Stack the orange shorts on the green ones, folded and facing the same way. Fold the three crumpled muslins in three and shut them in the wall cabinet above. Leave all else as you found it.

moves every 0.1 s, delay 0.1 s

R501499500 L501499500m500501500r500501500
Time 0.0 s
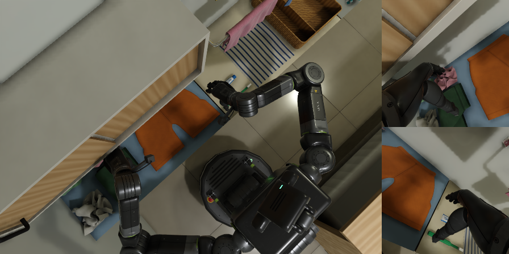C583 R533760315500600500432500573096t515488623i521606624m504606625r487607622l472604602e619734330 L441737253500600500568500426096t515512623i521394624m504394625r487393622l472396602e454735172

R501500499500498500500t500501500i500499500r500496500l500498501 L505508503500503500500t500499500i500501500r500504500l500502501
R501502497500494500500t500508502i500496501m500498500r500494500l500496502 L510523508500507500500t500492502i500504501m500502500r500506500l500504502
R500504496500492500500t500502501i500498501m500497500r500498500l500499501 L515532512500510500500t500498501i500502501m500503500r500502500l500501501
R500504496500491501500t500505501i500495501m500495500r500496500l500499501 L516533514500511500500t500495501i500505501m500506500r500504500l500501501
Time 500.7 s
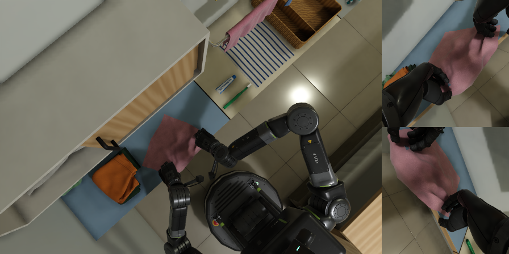C583 R521786272518596524410506543023t515528625i521565625m504566626r487566622l473568609e596701284 L485787237503600495551494414022t515472624i521435625m504434625r487434622l473432609e489781154

hold
R500494500498501501500
R498486501495502503500e508493501
R496485502493502504500
R494490504492502504500 Li500496500
R490495508492503504500
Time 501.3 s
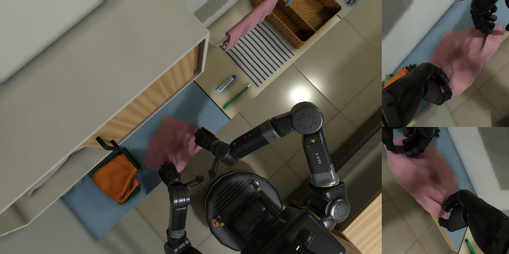C583 R520782273515597517411506545023t515528625i521566625m504566626r487566622l473568609e599699285 L485787237503600495551494414022t515472624i521435626m504434625r487434622l473432609e489781155

R486498511491503504500
R486499511492502504500
R489500509493502504500
R493502506495502503500
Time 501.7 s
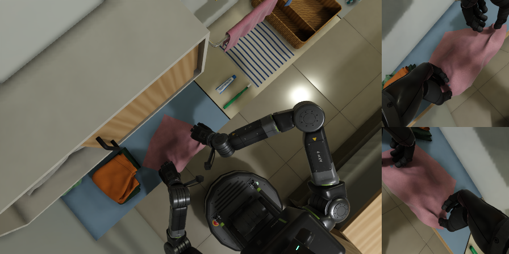C583 R514781276510599505412507547023t515528625i521566625m504566626r487566622l473568609e601702286 L485787237503600495551494414022t515472624i521434625m504435625r487434622l473432609e489781155

R495505504496502503500
R497509502497502502500 Li500498501
R498511501498501502500
R500509500
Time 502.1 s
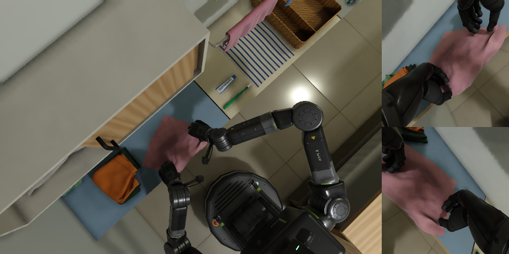C583 R512783278506600498413506549023t515528625i521566625m504566626r487566622l473568609e602705287 L485787237503600495551494414022t515472624i521434625m504435625r487434622l473432609e489781155

R501503500499500501500 Li500498501
R501500499e499498499
hold
hold
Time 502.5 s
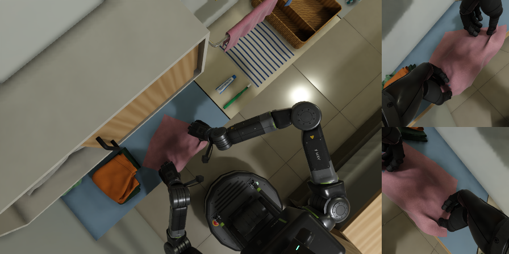C583 R511786278505600496413506549023t515528625i521566625m504566626r487566622l473568609e602707288 L485787237503600495551494414022t515472624i521434625m504434625r487434622l473432609e489781154

hold
R504499497500501500500 L498502502
R507499494 L495502505i500498501
R509499493500502500500m500499500 L494501506
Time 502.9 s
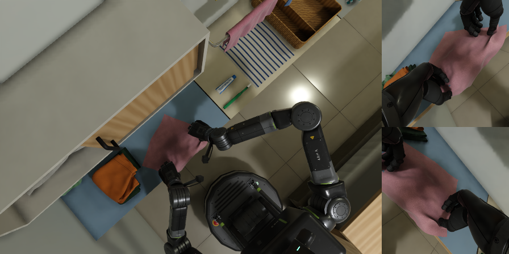C583 R512787278505600496414506550023t515528625i521566625m504566626r487566622l473568609e602706288 L484787238503600495551494414022t515472624i521435625m504434625r487434622l473432609e489781155

R509499493 L494501505499501500500
R510499493500502500500 L494501506
R510499493 L494501506i500495501
R509499493500502500500 L495502506
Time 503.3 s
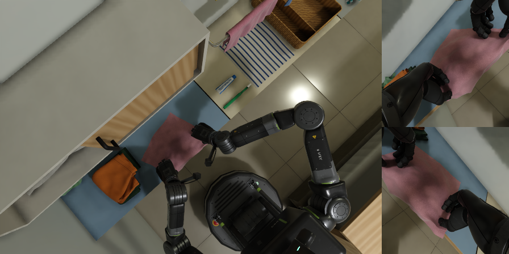C583 R516787275505600496415506552022t515528625i521566625m504565626r487566622l473568609e604706288 L481786241503600494550493414021t515472624i521437626m504434625r487434622l473432609e489779157

R509499492 L495502506i501494501
R509499492500501500500 L494501506
R509499493500502500500 L494501506
R509499493e503495500 L494502506500501500500i500494500
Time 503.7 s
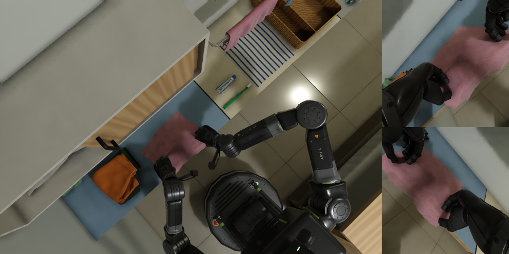C583 R520787272504600496416506554022t515528625i521566625m504565626r487566622l473568609e606706289 L479786243503600494550493414022t515472624i521436625m504434625r487434622l473432609e488778159

R509499493500501499500e502496500 L495502505
R506499495e501499500 Li500494501
Re500501500 L499501500
hold
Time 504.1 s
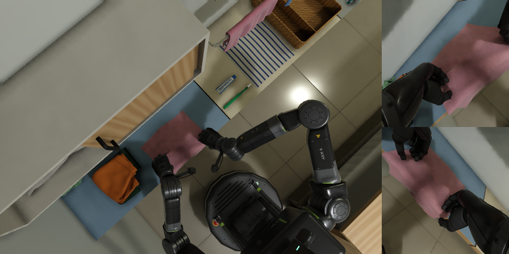C583 R523786270505600496417506555022t515528625i521566625m504565626r487566622l473568609e607705289 L477787246503600494549494413022t515472624i521434625m504435625r487434622l473432609e488777160

hold
Li500497501
hold
hold
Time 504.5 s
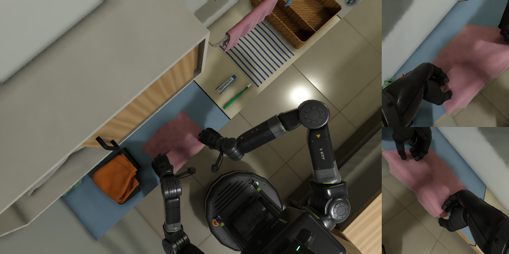C583 R523787269505600496417506555022t515528625i521566625m504565626r487566622l473568609e607705289 L477787246503600495549494413023t515472624i521433625m504434625r487434622l473432609e488777160

Rm500501500 Li500497501
hold
hold
Li500498501
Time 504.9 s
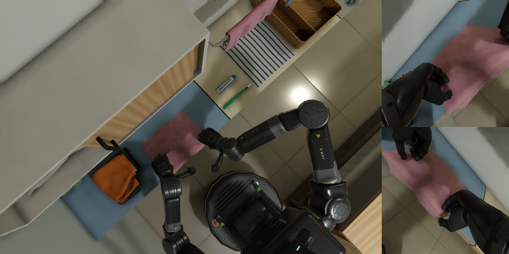C583 R523787270505600496417507555023t515528625i521566625m504565625r487566622l473568609e607705289 L477787246503600495549494413023t515472624i521434625m504434625r487434622l473432609e488777160

hold
hold
R498499502499500499500 L498501502498500499500
R495499505498500498500 L495501504496500498500
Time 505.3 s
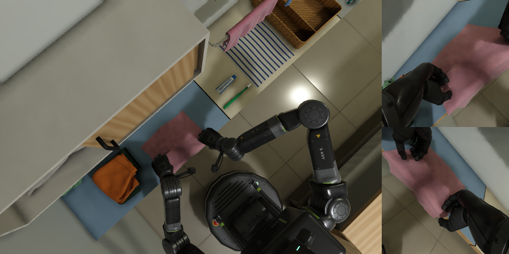C583 R523787270505600496417507555023t515528625i521566625m504566625r487566622l473568609e607705289 L477786246503600495549494413022t515472624i521434626m504434625r487434622l473432609e488777160

R494499507498500497500 L494501506495500498500
R494499507498500496500 L495501506496500498500
R494498507498500497500 L495501506496500498500
R494498506498500497500 L495501505496500498500
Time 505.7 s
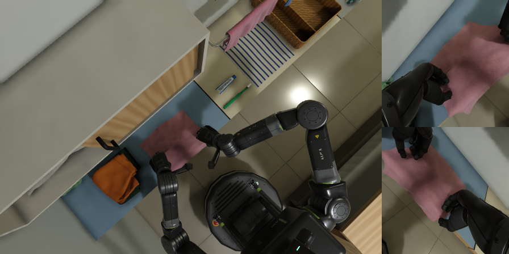C583 R521786272509599493417512555022t515528625i521565625m504565625r487566622l473568609e605705288 L475786248505599490549488413021t515472624i521436625m504434625r487434622l473432609e487774164

R494499506 L494501505497500498500i500495501
R494499506499500499500 L495501505i500494501
R494499506499500499500 L495501506498499499500
R495499506499500498500e494499498 L495501506i500494501
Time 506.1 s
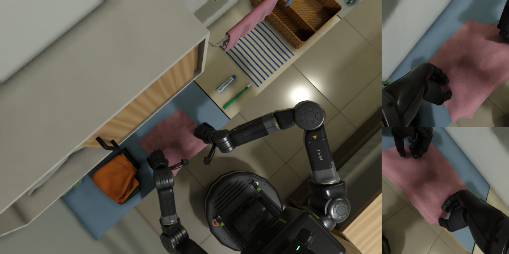C583 R518786275512599490418516555023t515528625i521566625m504565625r487566622l473568609e603705288 L472786251508599486548484414021t515472624i521436625m504434625r487434622l473432609e486772168

R495499506e494499498 L495501505498500499500
R495498507e494499498 L495501504i501494501
R497499504 L497501503i501494501
R499499501500500500500 Li501493501
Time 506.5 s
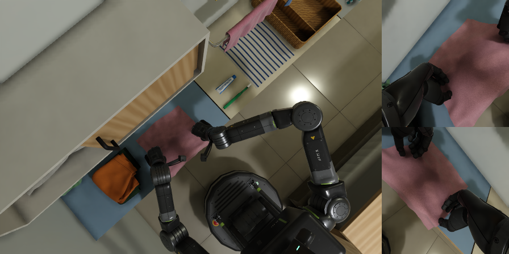C583 R516786278514598489418518555022t515528625i521565625m504565625r487566622l473568609e601705287 L470786253509598484548481414021t515472624i521436625m504435625r487434622l473432609e486769171

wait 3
Li500495501
hold
R499499501
R497499503 L499501500
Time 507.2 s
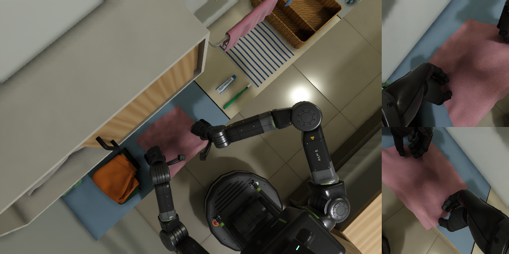C583 R516786278514598489418518554023t515528625i521566625m504566625r487566622l473568609e601705287 L470786254509598484548482414023t515472624i521434625m504434625r487434622l473432609e486769171

R495499504 L499501501i500495502
R495499505 L499501501
R495499506 L499501501
R496499506 L499502501i500495501
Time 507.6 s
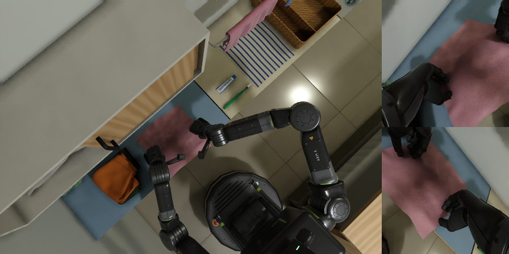C583 R514786280515598489418518554023t515528625i521566625m504566625r487566622l473568609e600706287 L469786254509598484548482414022t515472624i521435626m504434625r487434622l473432609e486769172

R495499505 L499502501
R495499505 L499502501
R497499503
R499499501
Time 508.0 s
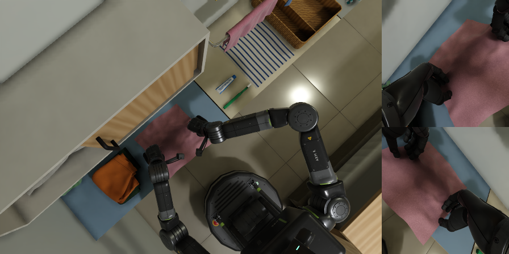C583 R512786283515598489418518554023t515528625i521566625m504566625r487566622l473568609e599706287 L468786255509598484548482414022t515472624i521435626m504434625r487434622l473432609e486768172

hold
hold
R502490497502501503500t500499500i500501500m500501500r500501500l500501500 L502492496503499502500t500501500i500493501m500499500r500499500l500499500
R505481495505502507500t500498500i500502500m500502500r500503500l500502500 L504484492507499504500t500503501i500491501m500498500r500497500l500497500
R507480494507502509500 L505481489509499506500i500498500l500498500
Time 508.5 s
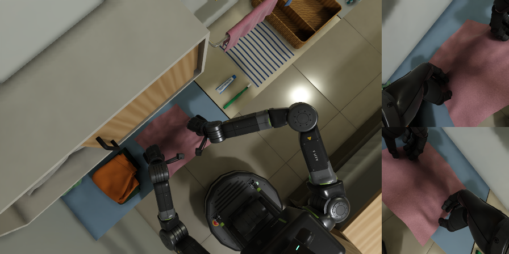C583 R511785283513599490418516555023t515528625i521566625m504566625r487566622l473568609e599706287 L468785255508599485549483414024t515472624i521431626m504434625r487434622l473432609e486769172

R507485492507502510500t500498500i500502500m500502500l500502500 L506485486510498507500t500503500i500502499m500498500r500498500l500498500
R506490490507503510500t500498500i500502500m500502500r500502500l500502500e511495502 L506490482511497507500m500498500r500498500l500498500
R506493489508503511500l500502500e507497501 L506492478511498507500r500499500
R507494487509503511500t500498500i500502500m500502500r500502500l500503500e506503502 L506493475512498507500t500502500i500499500m500498500r500498500l500498500
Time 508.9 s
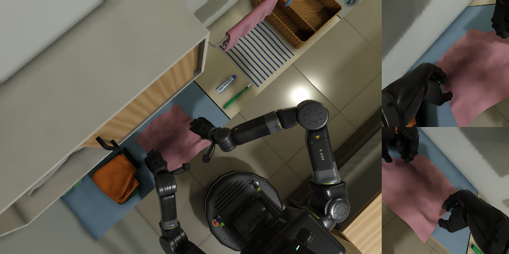C583 R513778280499600500419499559028t515525625i521568625m504569625r487569622l473571609e605702288 L470779250498600501552501415029t515475624i521430626m504431625r487431622l473429609e486774163

R507495486508503511500l500502500e505508503 L507495474512497507500t500502500i500498500m500498500r500498500l500498500
R508496486508503511500t501497500i500503500m500503500r500502500l500502500 L509497474512497507500t500503500i500498500m500498500r500497500l500498500
R509498487508503511500i500502500m500502500 L511498476511498507500m500498500l500498500
R510499486509503511500t500497500i500502500m500502500r500503500l500502500 L512499479511499508500t501502500i500498500m500498500r500498500l500498500e509513464
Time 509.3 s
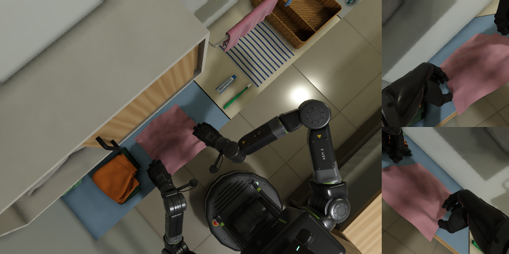C583 R516776275483598513424478561032t515523625i521571625m504571626r487571622l473573609e608704289 L473777240488598518554522419034t514477624i521429626m504429625r487428622l473427609e488781148

R512502485509502511500i500502500l500502500 L514501482512499508500t501502500m500498500l500498500e512512464
R514504484509500511500t500498500i500502500m500502500r500502500l500503500 L515504484512500508500i500498500m500498500r500498500l500498500
R515506485509500511500t500498500 L515506485512500508500t500502500i500498500m500498500l500498500
R513508487510500511500t500498500i500502500m500502500r500502500l500502500e492520500 L512507487511500508500t500502500i500498500m500498500r500498500l500498500
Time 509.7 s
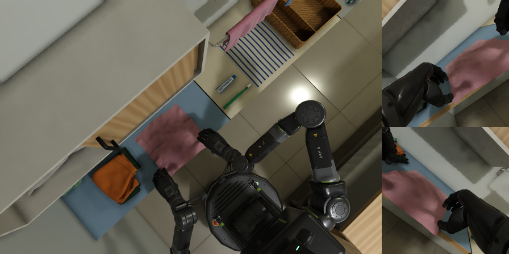C583 R520777270467591526431458559038t515520625i521573625m504573626r487574622l473576609e608711290 L478777233476591535551542425038t515480624i521427626m504426626r487426622l473424609e493787132

R509509490509500511500t500498500m500502500 L508509490511500508500t500502500i500498500l500498500
R504512494507500509500l500501500 L504512495509500507500
R501516498505500506500i500501500r500501500l500501500 L501516499507500505500t500501500m500499500r500499500
R500516501504500505500t500499500e499524499 L500516501505500503500t500501500
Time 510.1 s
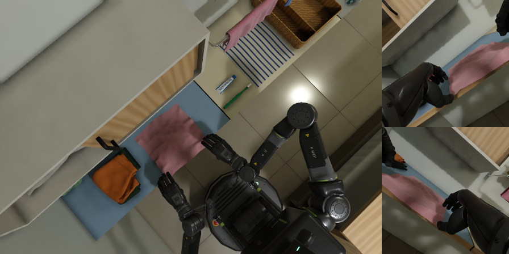C583 R523780266454581537439441552042t515518625i521575625m504576626r487576622l473578609e605721290 L481781229467581548546559433042t515482624i521424626m504425626r487424622l473422609e503791118

R499515502503500504500e503526499 L499516501504500503500
R499513503502500502500e503520499 L499513502
R499510502t500501500i500499500r500499500 L499510502t500499500i500501500m500501500r500501500l500501500
R498507502 L498507502
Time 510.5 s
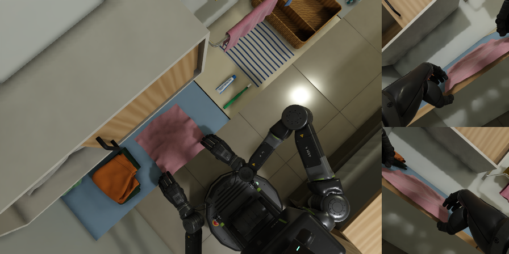C583 R522787267450576541442435549043t515518625i521576625m504576626r487576622l473578609e605730289 L480788230463577553543564437043t515482624i521424626m504424626r487423622l473422609e509793114

R498506501 L498506501
R499503501 L499503501
hold
R501499500
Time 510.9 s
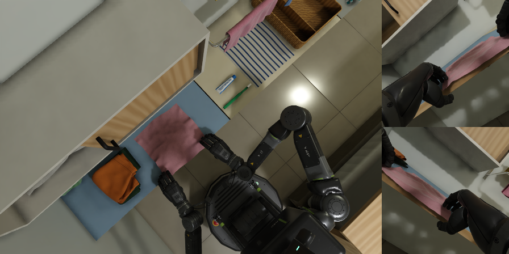C583 R521790268450576541442435549042t515519625i521575625m504576626r487576622l473578609e605732289 L480790231464577553543564437042t515481624i521425626m504425626r487424622l473422609e510794114

hold
Rt500502500i500498500m500497500r500498500l500498500 Lt500498500i500502500m500502500r500502500l500502500
R502501499t500505499m500498499r500494500l500493500 Lt500496499i500503499
R503503500501500499500t500502500i500498500m500498500r500497500l500498500 L500500500t500498500i500503500m500503500r500502500
R502502500500500498500t500503500m500499500r500495500l500495500 Lt500498500i500502500m500501500r500503500l500503500
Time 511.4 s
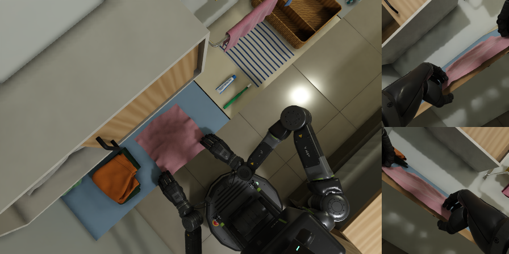C583 R522791268450576541442435549037t515522624i521573625m504574625r487572622l472574609e605732289 L479791231464577553543564437037t515479624i521427625m504427626r487426622l473424609e510794114

R501499501499500498500t501508498i500495499m500497499l500496500 L500499501499500499500t500492499i500505499m500503499r500505500l500505500
R499496501499500498500t500503500i500496500m500495500r500498500l500497500 L500497502498500499500t500497500i500503500m500504500
R499495501499500498500t500504500m500498500r500498500l500498500 L499496502498500499500t500496500i500503500m500502500r500505500l500505500
R498496500498500498500t501513497i500494499m500497499r500498500l500498500 L499496501497500498500t501488497i500507499m500504499r500505500l500505500
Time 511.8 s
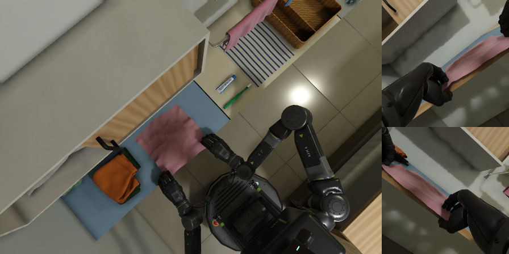C583 R522790268452578540440438550028t515526624i521569625m504570625r487569622l472571609e605732289 L479790231464578551544562435029t515474624i521431625m504430625r487431622l473429609e509793116

R499496501497500497500t502525492i499487497m500493498r500496500l500496500 L499496501496500497500t500498500i500503500m500504500
R499496501496500496500t503526490i499485496m500491498l500496500e500489501 L499496502495500497500t500499501i500503500m500504500
R499496501496500495500t502517493i500489497m500493499r500496500l500496500 L500496502495500497500i500502501m500504501r500503500l500503500
R498496501496500495500t501510496i500491497m500495499r500496500l500496500 L500495501495500496500t500499501m500504500
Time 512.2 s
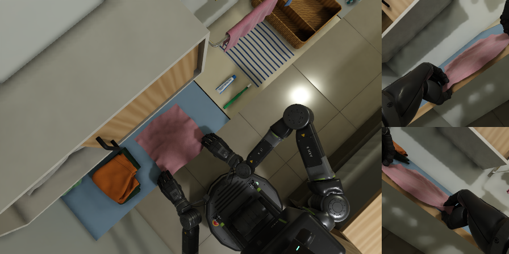C583 R521789269456582536437443553000t517547618i520559623m504562623r487565622l472566609e606729290 L478790232468582546547557432020t515470624i521436625m504435625r487436622l473433609e505792119

R498495502496500495500t501506498i500493498r500496500l500496500 L499495501495500496500t500492498i500503499r500505500l499505500
R498494502496500494500t500503500i500494499m500497500r500496500l500496500 L499494502494500496500t502480494i500510497m500506498r500505500l499505500
R499494501495500494500t500501501i500495499 L500494502493500496500t503472488i499515495m500508497r500504500l500504500
R500493501495500495500t499498502i500496499m500499500r500497500l500498500 L500492501494500496500t502479491i499511496r500503500l500503500
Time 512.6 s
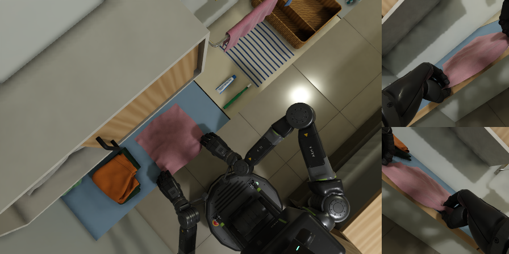C583 R520788269464588531432452556000t517547619i521559624m504560624r487559622l472561609e606724290 L478788233473588539550547427004t516461622i521444623m504441624r487441622l472439609e500791123

R500493501496500495500t499499501i500495499m500498500l500498500 L499492502495500496500t501488495i500504498m500502499r500502500l500503500e488493512
R499493500r500498500 L498493502t501493498i500503499m500499501r500502500
R499495500499500499500t500502500m500498500l501498500 L499495501t502494498i500505499m500500501r500502500l500502500
R500497500i499495499m500498500r500498500 Lt502493497i500507498
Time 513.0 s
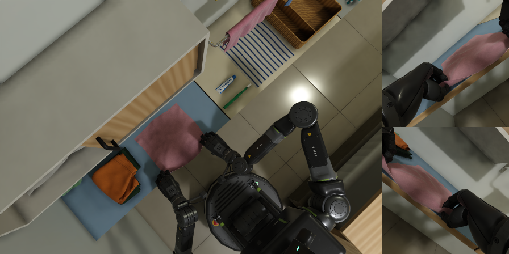C583 R520786270469591527430459558000t516545621i521558624m504559624r487557622l472559609e607720290 L478786233477591534552541425000t515454620i521443624m504444623r487444622l472442609e496788128

Rt500503499l500498500 L501497500500500500500t501498500i500505499r500502500l500502500
Rt500504499i500494498m500497499r500498500 Lt501497500
Ri500494498l500498500 Li499505499
Lt501496499m500501500r500501500l500501500
Rt500505498m500497499 Lt501495498i499506498r500502500l500501500
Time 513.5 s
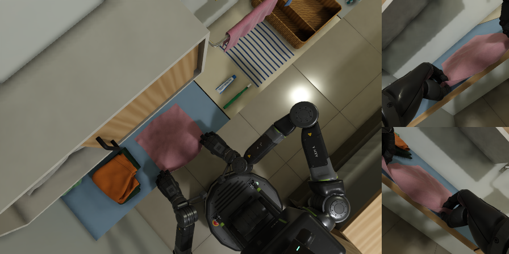C583 R520785270469591526430459558000t516545621i521557625m504559625r487554622l472556609e607719290 L478785233477591534552541425000t515455621i521444625m504445624r487446622l472445609e495788129

Rr500499500 Lm500502500
Li500507498l500501500
hold
Ll500501500
hold
R501492499 L502493499r500501500
R502483498499500499500e502486500 L503484498499500500500
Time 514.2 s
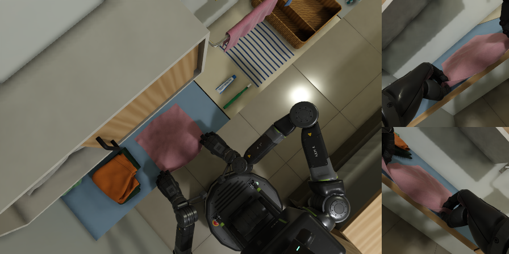C583 R520785270469591526430459558000t516545621i521557625m504558625r487553622l473556609e607719290 L478785233477591533552541425000t515455622i521445625m504446624r487448622l472446609e495788129

R503476497e504481500 L504476497498500499500
R504474497499500499500e505481499 L505474497
R504474497499500499500 L505474497499500499500
R504473497499500498500 L505473497498500499500
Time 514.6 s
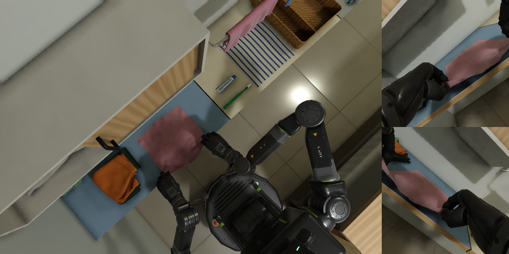C583 R521776269470592525429461559000t516545621i521557625m504558625r487553622l473556609e609713290 L479776232478592532552539424000t515455622i521445625m504446624r487449622l472446609e492786133

R505471497499500498500 L505470497498500499500
R505469498498500498500e509477497 L506468497498500498500
R505467498498500497500e509476496 L506467498497500498500
R506465497498500497500e511476496 L506465498497500498500t501493498
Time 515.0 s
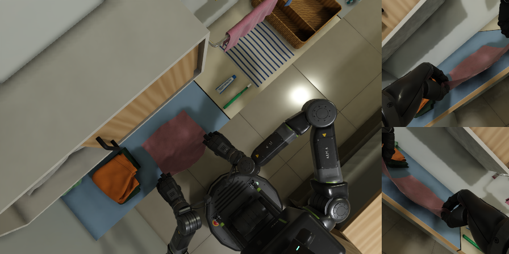C583 R523764268473593523428464560000t516545621i521557625m504558625r487553622l473556609e612705290 L482764231480594529553535423000t515455622i521445625m504446624r487449622l472446609e488782142

R507464497498500497500 L507464498497500498500t501494498
R507464498497500497500 L508464498497500498500
R507464498497500497500e514478494 L508464498497500498500t501494498i499507498m500502500l500501500e483469527
R508466497498500498500e513478493 L507466497497500498500e477461518
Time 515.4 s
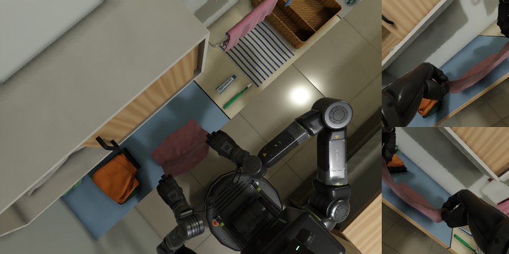C583 R526749267477595519427470561000t516545621i521557625m504558625r487553622l473556609e618695288 L484749230483595525554531422000t515455622i521444625m504446624r487449622l472446609e482774156

R508465495499500498500 L507465496497500498500e473453510
R509465494499500498500 L508464495t502493497i500508497r500501500l500501500e471446502
R509463494 L510463494499500499500t502490497i500509497m501502499e472441496
R510465494499500499500 L510465493499500499500t502487495i499510496m501503498e479443495
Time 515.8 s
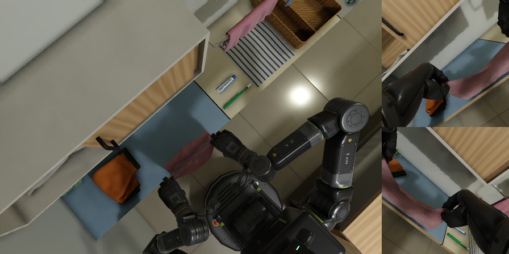C583 R529734265480596517426473562000t516545621i521557625m504558625r487553622l473556609e623686285 L488734229484596522555527421000t515455622i521445625m504447625r487450622l472448609e472754161

R509469494499500499500 L509469494499500499500t502484493i498512495m501504498e486452495
R508476495499500499500 L509476495499500499500t502483492i498513495m500505498r500501500l500501500e491463496
R506486496 L506485496t502491497i500509497m500503499e495478498
R503494498 Lt502493497i500508497m500502499e498492499
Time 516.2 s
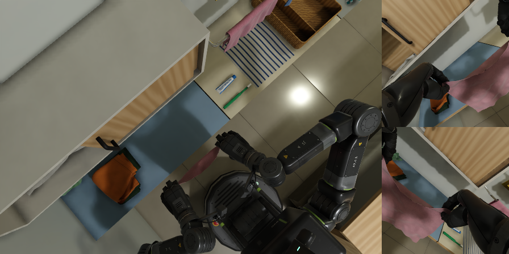C583 R533723263481597516426475562000t516545621i521557625m504558625r487553622l473556609e628681282 L491723226485597520555525420000t515454622i520445625m504447624r487450622l472449609e465733159

Li500509497m500503499
Lt501492497
hold
hold
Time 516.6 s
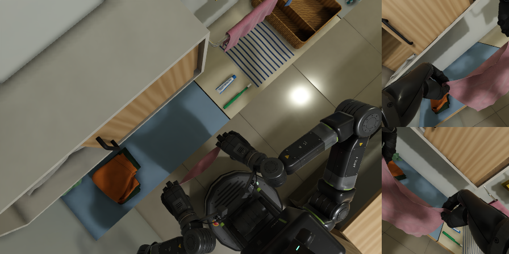C583 R533722262481597516425475562000t516545621i521557625m504558625r487553622l473556609e628680281 L491722226486597520555525420000t515455622i521445626m504447625r487451622l473449609e464731159

hold
Lr500501500
hold
hold
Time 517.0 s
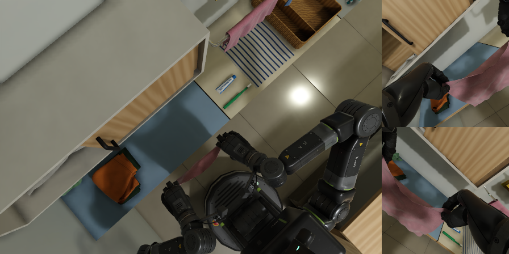C583 R533722262481597516425475562000t516545621i521557625m504558625r487553622l473556609e628680281 L491722226486597520555525420000t515455623i521445626m504447625r487451622l473449609e464731159

hold
hold
hold
hold
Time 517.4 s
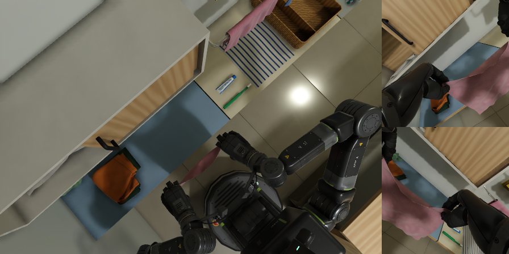C583 R533722262481597516425475562000t516545621i521557625m504558625r487553622l473556609e628680281 L491722226486597520555525420000t515455623i521445626m504447625r487452622l473449609e464731159

hold
hold
hold
hold
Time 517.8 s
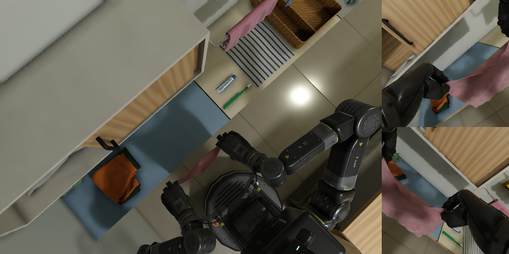C583 R533722262481597516425475562000t516545621i521557625m504558625r487553622l473556609e628680281 L491722226486597520555525420000t515455623i521445626m504447625r487452622l473449609e464731159

hold
hold
hold
hold
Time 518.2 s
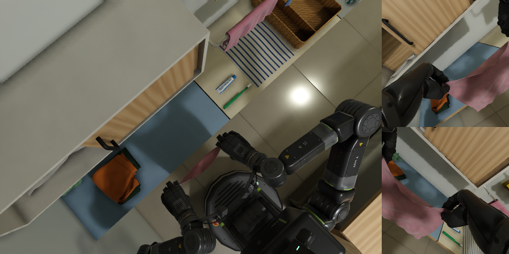C583 R533722262481597516425475562000t516545621i521557625m504558625r487553622l473556609e628680281 L491722226486597520555525420000t515455623i521445626m504447625r487452622l473449609e464731159

hold
hold
hold
hold
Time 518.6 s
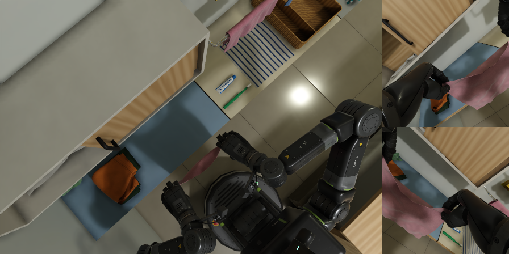C583 R533722262481597516425475562000t516545621i521557625m504558625r487553622l473556609e628680281 L491722226486597520555525420000t515455623i521445626m504447625r487452622l473449609e464731159

hold
R502512499499500498500 L502511498498500499500e497499490
R504524499497500497500 L503524497497500498500e495498480
R503528499497500496500 L501528498496500497500e495499478
